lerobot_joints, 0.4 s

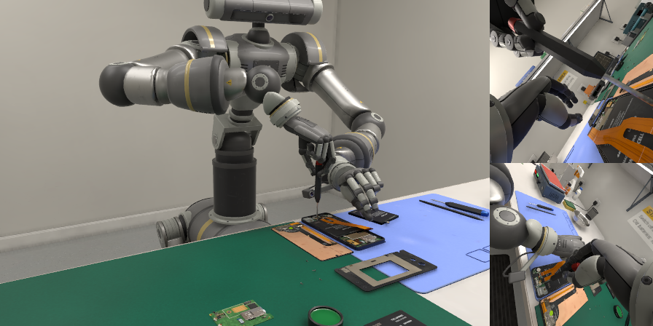R joints 98 55 -78 108 70 -50 16, 673 -143 111, 6 6 -100, 76 64 8, 2, tips 14 33 104, 21 47 106, 5 47 105, -9 36 47, -18 35 43. L joints 79 11 -82 76 -42 -46 83, 780 -107 55, 82 -10 -57, -48 43 -76, 19, tips 13 -24 104, 20 -55 105, 6 -55 105, -8 -34 56, -18 -32 50. Torso joints 164. Camera 1250 -619 298, -86 46 -23, 48 88 0
{"right_j1.pos": 97.8, "right_j2.pos": 54.5, "right_j3.pos": -77.8, "right_j4.pos": 107.6, "right_j5.pos": 70.2, "right_j6.pos": -50.3, "right_j7.pos": 15.5, "right_grip.pos": 2, "right_thumb_x.pos": 14.1, "right_thumb_y.pos": 33.0, "right_thumb_z.pos": 103.5, "right_index_x.pos": 20.8, "right_index_y.pos": 47.2, "right_index_z.pos": 105.9, "right_middle_x.pos": 5.4, "right_middle_y.pos": 47.1, "right_middle_z.pos": 105.0, "right_ring_x.pos": -8.9, "right_ring_y.pos": 36.0, "right_ring_z.pos": 47.3, "right_little_x.pos": -18.4, "right_little_y.pos": 35.2, "right_little_z.pos": 43.0, "left_j1.pos": 78.8, "left_j2.pos": 10.7, "left_j3.pos": -81.8, "left_j4.pos": 76.4, "left_j5.pos": -42.1, "left_j6.pos": -46.4, "left_j7.pos": 83.0, "left_grip.pos": 23, "left_thumb_x.pos": 12.8, "left_thumb_y.pos": -23.6, "left_thumb_z.pos": 104.4, "left_index_x.pos": 19.8, "left_index_y.pos": -55.3, "left_index_z.pos": 105.2, "left_middle_x.pos": 5.8, "left_middle_y.pos": -54.6, "left_middle_z.pos": 105.4, "left_ring_x.pos": -8.4, "left_ring_y.pos": -33.7, "left_ring_z.pos": 55.6, "left_little_x.pos": -18.4, "left_little_y.pos": -32.5, "left_little_z.pos": 50.5, "t1.pos": 164.1}

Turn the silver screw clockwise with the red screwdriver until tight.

{"right_j1.pos": 97.5, "right_j2.pos": 53.5, "right_j3.pos": -78.4, "right_j4.pos": 113.1, "right_j5.pos": 53.1, "right_j6.pos": -58.3, "right_j7.pos": 43.0, "right_grip.pos": 0, "right_thumb_x.pos": 15.6, "right_thumb_y.pos": 46.8, "right_thumb_z.pos": 98.0, "right_index_x.pos": 18.0, "right_index_y.pos": 37.4, "right_index_z.pos": 102.0, "right_middle_x.pos": 5.1, "right_middle_y.pos": 40.5, "right_middle_z.pos": 101.9, "right_ring_x.pos": -9.1, "right_ring_y.pos": 36.1, "right_ring_z.pos": 47.2, "right_little_x.pos": -18.1, "right_little_y.pos": 35.2, "right_little_z.pos": 42.9, "left_j1.pos": 79.0, "left_j2.pos": 10.8, "left_j3.pos": -81.7, "left_j4.pos": 76.7, "left_j5.pos": -41.9, "left_j6.pos": -46.5, "left_j7.pos": 82.7, "left_grip.pos": 23, "left_thumb_x.pos": 13.1, "left_thumb_y.pos": -22.8, "left_thumb_z.pos": 104.4, "left_index_x.pos": 20.5, "left_index_y.pos": -55.2, "left_index_z.pos": 105.0, "left_middle_x.pos": 5.8, "left_middle_y.pos": -54.7, "left_middle_z.pos": 105.4, "left_ring_x.pos": -8.4, "left_ring_y.pos": -33.8, "left_ring_z.pos": 55.1, "left_little_x.pos": -18.2, "left_little_y.pos": -32.4, "left_little_z.pos": 50.5, "t1.pos": 163.3}
